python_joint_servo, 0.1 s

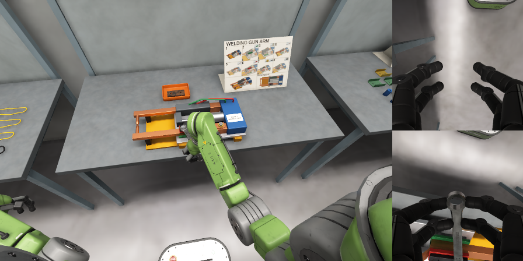R joints -17 -6 37 79 132 132 43, 484 -74 100, 8 3 -100, -27 96 1, 18, tips 17 -18 131, 18 16 130, -18 12 130, -18 -14 130. L joints 56 -16 66 63 60 -148 4, 304 532 165, 0 0 -100, -100 -1 0, 45, tips 19 31 146, 18 -31 146, -18 -31 147, -18 31 146. Torso joints 822. Base. Head -9 54. Camera 105 -10 826, 57 -9 -81, -15 -99 0
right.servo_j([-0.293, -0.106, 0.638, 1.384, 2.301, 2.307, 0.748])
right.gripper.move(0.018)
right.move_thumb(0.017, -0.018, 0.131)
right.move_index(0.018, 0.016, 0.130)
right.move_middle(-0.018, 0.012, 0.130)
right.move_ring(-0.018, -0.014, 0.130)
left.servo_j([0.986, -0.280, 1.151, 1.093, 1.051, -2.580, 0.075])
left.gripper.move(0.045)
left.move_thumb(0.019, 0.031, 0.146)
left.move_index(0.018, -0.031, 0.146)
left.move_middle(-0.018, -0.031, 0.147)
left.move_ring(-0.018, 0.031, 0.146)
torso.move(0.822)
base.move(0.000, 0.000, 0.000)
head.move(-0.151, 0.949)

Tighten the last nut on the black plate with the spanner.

right.servo_j([-0.368, -0.088, 0.603, 1.409, 2.284, 2.305, 0.976])
right.gripper.move(0.002)
right.move_thumb(0.018, -0.002, 0.122)
right.move_index(0.022, -0.011, 0.110)
right.move_middle(-0.014, -0.012, 0.110)
right.move_ring(-0.014, 0.011, 0.114)
left.servo_j([0.987, -0.279, 1.150, 1.093, 1.051, -2.580, 0.074])
left.gripper.move(0.046)
left.move_index(0.018, -0.032, 0.146)
